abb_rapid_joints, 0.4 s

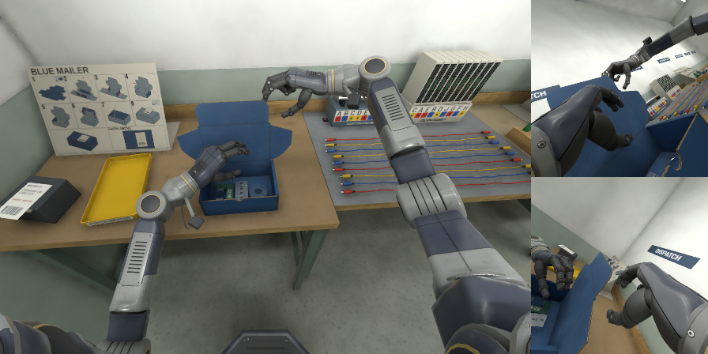R joints 18 74 -38 45 109 -76 -65, 644 -29 1099, 11 63 -77, 14 75 64, 52, tips 15 13 124, 24 81 125, 7 81 125, -10 40 66, -21 39 60. L joints 50 15 -50 99 96 -44 -73, 542 69 987, 60 -65 -47, -32 35 -88, 52, tips 15 -13 124, 24 -80 126, 6 -80 125, -10 -40 66, -22 -39 60. Torso joints 545. Base. Head 0 48. Camera 113 -1 1404, 67 0 -75, 0 -100 0
T_ROB_R: MoveAbsJ [17.7,74.1,-37.7,45.2,109.3,-76.4,-65.1], vmax, fine, tool0;
T_ROB_R: g_MoveTo 52.5;
T_ROB_R: Set_thumb [15.1,13.4,123.8];
T_ROB_R: Set_index [23.7,80.7,125.0];
T_ROB_R: Set_middle [6.7,81.0,124.9];
T_ROB_R: Set_ring [-10.3,39.9,65.9];
T_ROB_R: Set_little [-21.0,38.7,59.7];
T_ROB_L: MoveAbsJ [49.7,15.4,-49.8,98.7,96.1,-43.9,-72.9], vmax, fine, tool0;
T_ROB_L: g_MoveTo 51.9;
T_ROB_L: Set_thumb [15.2,-13.2,124.1];
T_ROB_L: Set_index [23.6,-80.4,125.6];
T_ROB_L: Set_middle [6.4,-79.9,125.0];
T_ROB_L: Set_ring [-9.8,-40.2,66.3];
T_ROB_L: Set_little [-21.6,-39.0,59.9];
Set_torso [544.8];
Set_base [0.0,0.0,0.0];
Set_head [0.0,48.0];

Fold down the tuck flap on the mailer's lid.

T_ROB_R: MoveAbsJ [18.0,72.2,-38.1,50.0,108.1,-74.6,-62.3], vmax, fine, tool0;
T_ROB_R: Set_thumb [15.1,13.1,123.8];
T_ROB_R: Set_index [23.7,80.5,125.0];
T_ROB_R: Set_middle [6.7,80.8,124.8];
T_ROB_R: Set_ring [-10.4,39.9,65.8];
T_ROB_R: Set_little [-20.6,38.8,59.9];
T_ROB_L: MoveAbsJ [47.8,18.0,-49.1,96.5,97.8,-42.5,-73.3], vmax, fine, tool0;
T_ROB_L: g_MoveTo 52.1;
T_ROB_L: Set_thumb [15.3,-12.9,124.1];
T_ROB_L: Set_index [23.7,-80.6,125.6];
T_ROB_L: Set_ring [-9.8,-40.2,66.4];
T_ROB_L: Set_little [-21.4,-39.1,60.0];
Set_head [-0.1,47.9];
